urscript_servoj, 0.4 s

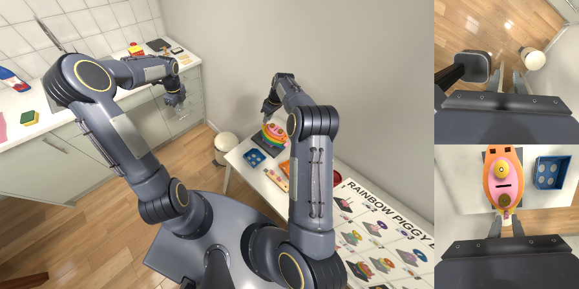R joints -29 68 -27 47 6 74 132, 628 -28 162, 0 0 -100, -88 47 0, 22. L joints 34 25 21 86 -30 68 86, 469 401 219, 0 0 -100, 100 0 0, 29. Torso joints 590. Base. Camera 39 27 749, 49 19 -85, 37 -93 0
servoj([-0.5037, 1.1817, -0.4766, 0.8198, 0.1031, 1.2863, 2.3106]) # right
rq_move(205) # right
servoj([0.5854, 0.4341, 0.3618, 1.5064, -0.5292, 1.1834, 1.5029]) # left
rq_move(189) # left
set_torso([0.590])
set_base([0.000, 0.000, 0.0000])

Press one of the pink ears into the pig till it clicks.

servoj([-0.6024, 0.9125, -0.5165, 1.1757, 0.0617, 1.2128, 2.2826]) # right
rq_move(219) # right
set_base([0.000, 0.000, 0.0001])
